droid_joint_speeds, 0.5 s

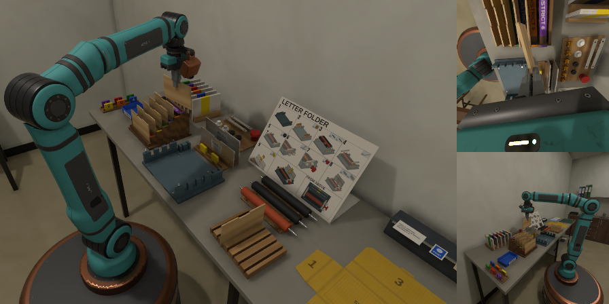R joints -19 -12 99 0 93 104, 503 147 277, 0 -1 -100, 100 8 0, 3. Camera -162 -809 802, 58 56 -59, 72 -69 6

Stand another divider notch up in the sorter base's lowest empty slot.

[-0.27, 0.18, -0.02, 0.00, -0.15, 0.50, 1.00]
